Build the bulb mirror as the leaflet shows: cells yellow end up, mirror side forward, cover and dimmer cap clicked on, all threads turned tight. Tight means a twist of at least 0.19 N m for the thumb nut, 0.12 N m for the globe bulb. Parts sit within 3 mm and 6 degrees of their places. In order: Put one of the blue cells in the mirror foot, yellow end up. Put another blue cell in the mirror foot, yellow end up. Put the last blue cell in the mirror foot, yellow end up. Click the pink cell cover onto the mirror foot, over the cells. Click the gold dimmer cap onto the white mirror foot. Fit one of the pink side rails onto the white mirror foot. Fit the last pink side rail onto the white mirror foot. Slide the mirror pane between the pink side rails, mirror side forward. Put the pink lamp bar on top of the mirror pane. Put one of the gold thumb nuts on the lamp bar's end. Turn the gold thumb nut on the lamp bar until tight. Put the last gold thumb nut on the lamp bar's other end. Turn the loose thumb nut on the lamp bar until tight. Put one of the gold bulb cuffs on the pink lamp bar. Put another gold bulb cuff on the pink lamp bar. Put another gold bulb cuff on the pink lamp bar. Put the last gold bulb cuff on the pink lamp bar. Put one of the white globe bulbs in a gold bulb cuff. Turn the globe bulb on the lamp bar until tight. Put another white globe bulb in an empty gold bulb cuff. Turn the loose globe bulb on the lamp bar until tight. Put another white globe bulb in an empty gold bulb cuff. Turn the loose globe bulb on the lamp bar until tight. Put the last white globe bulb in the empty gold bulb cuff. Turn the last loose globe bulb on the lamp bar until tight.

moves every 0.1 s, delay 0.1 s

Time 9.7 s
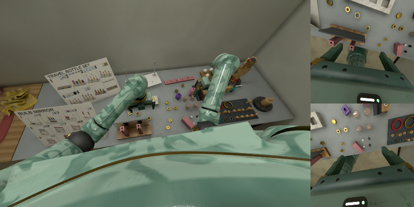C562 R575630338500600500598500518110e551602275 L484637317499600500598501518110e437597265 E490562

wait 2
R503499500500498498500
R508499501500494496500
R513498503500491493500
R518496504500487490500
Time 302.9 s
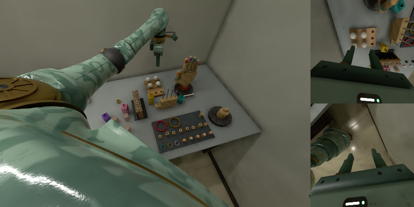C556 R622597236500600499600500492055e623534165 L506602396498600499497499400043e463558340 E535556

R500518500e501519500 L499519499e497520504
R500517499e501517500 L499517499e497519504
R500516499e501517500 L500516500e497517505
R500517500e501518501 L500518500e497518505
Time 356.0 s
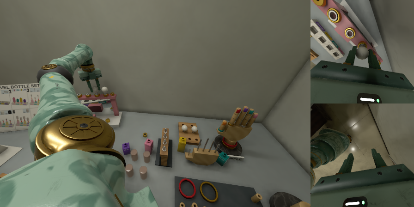C534 R607603179500600499589499453055e580541112 L408578407500600498582501558034e420531337 E558534

L500500501501554498500
L500500500501555498500
L499500500501555499500
L499500500501555499500
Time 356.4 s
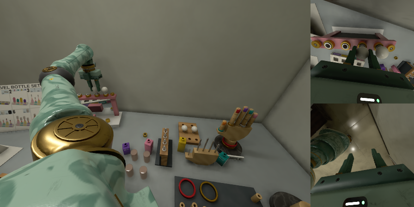C534 R607603179500600499589500453055e580541112 L408578407499600498598501480034e420533338 E558534

L499500500500554499500
L500500501501554499500
L500500501501555499500
L500500501501555499500
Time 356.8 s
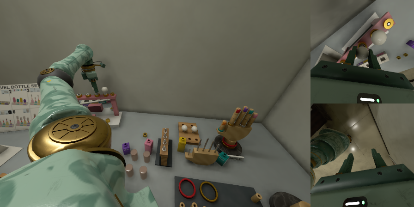C534 R607603179500600499589500453055e580541112 L408578407499600500551500414034e419534337 E558534

L500501501501555500500
L500501501501554499500
L500501501501554499500
L500500501502555499500
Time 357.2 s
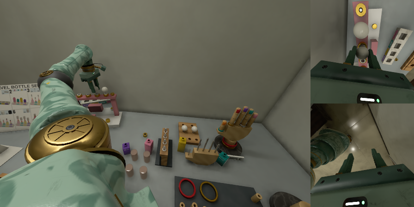C534 R607603179500600499589500453055e581541112 L408578407500600500472500404034e419535337 E558534

L500500501502554499500
L501500501502554498500
L501500501501548498500
L501500501501539498500
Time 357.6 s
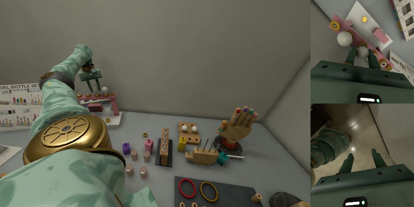C534 R607603179500600499589499453055e581541112 L408578407501600499411501455034e419537337 E558534

L501500501501524498500
hold
hold
L501500501500500499512
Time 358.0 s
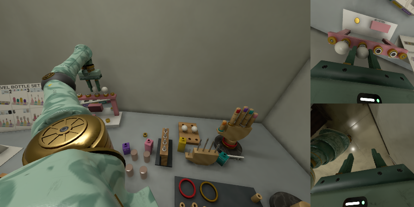C534 R607603179500600499589499453055e581541112 L408578407501600499400501492034e420537338 E558534

L501500501500497499500
L501500501500484499500
L501500500500470499500
L500500499499457499500
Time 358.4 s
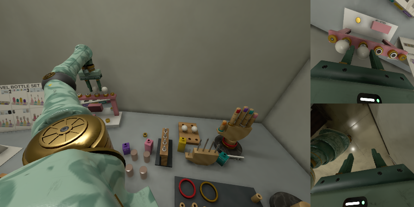C534 R607603179500600499589499453055e581541112 L408578407502600499402501482046e420537338 E558534

L500499500499447500500
L500500501498443500500
L500500500498442500500
L500500500498442500500
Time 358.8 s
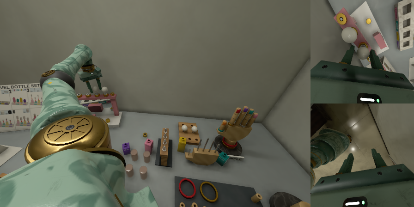C534 R607603179500600499589499453055e581541112 L409578407502600499440501420046e420535338 E558534

L500499500499442501500e499500500
L500500500499442501500
L500500500498442500500
L499500500498442500500
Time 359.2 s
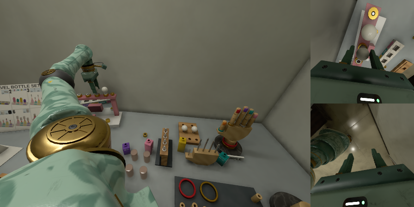C534 R607603179500600499589499453055e581541112 L409578408502600500523499403046e420534337 E558534

L499500500498443500500
L500500499499442500500
L500500499499442500500
L499499499498442500500
